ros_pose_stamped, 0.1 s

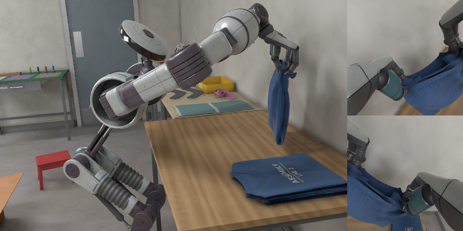R 779 -61 370, 3 1 -100, 100 -1 3, 0, tips 22 45 153, 30 64 155, 8 62 155. L 778 144 368, 3 0 -100, -100 0 -3, 0, tips 23 -46 153, 31 -67 155, 3 -60 154. Base. Camera 678 -1487 608, -24 93 -28, 97 24 -5
right_pose: {position: {x: 0.7793, y: -0.0611, z: 0.3700}, orientation: {x: 0.710, y: 0.704, z: 0.015, w: 0.009}}
right_gripper: {position: 0.0000}
right_thumb: {thumb_x: 0.0218, thumb_y: 0.0448, thumb_z: 0.1534}
right_index: {index_x: 0.0303, index_y: 0.0642, index_z: 0.1548}
right_middle: {middle_x: 0.0084, middle_y: 0.0619, middle_z: 0.1552}
left_pose: {position: {x: 0.7784, y: 0.1445, z: 0.3679}, orientation: {x: -0.705, y: 0.709, z: -0.013, w: 0.012}}
left_gripper: {position: 0.0000}
left_thumb: {thumb_x: 0.0231, thumb_y: -0.0456, thumb_z: 0.1534}
left_index: {index_x: 0.0314, index_y: -0.0671, index_z: 0.1554}
left_middle: {middle_x: 0.0035, middle_y: -0.0597, middle_z: 0.1539}
base: {forward: 0.0000, left: 0.0000, turn_left: 0.000}

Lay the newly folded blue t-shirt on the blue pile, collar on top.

right_pose: {position: {x: 0.7792, y: -0.0611, z: 0.3703}, orientation: {x: 0.710, y: 0.704, z: 0.015, w: 0.009}}
right_thumb: {thumb_x: 0.0259, thumb_y: 0.0820, thumb_z: 0.1364}
right_index: {index_x: 0.0284, index_y: 0.0410, index_z: 0.1434}
right_middle: {middle_x: 0.0073, middle_y: 0.0481, middle_z: 0.1474}
left_pose: {position: {x: 0.7782, y: 0.1445, z: 0.3682}, orientation: {x: -0.705, y: 0.709, z: -0.013, w: 0.011}}
left_thumb: {thumb_x: 0.0257, thumb_y: -0.0825, thumb_z: 0.1363}
left_index: {index_x: 0.0282, index_y: -0.0411, index_z: 0.1432}
left_middle: {middle_x: 0.0069, middle_y: -0.0491, middle_z: 0.1476}
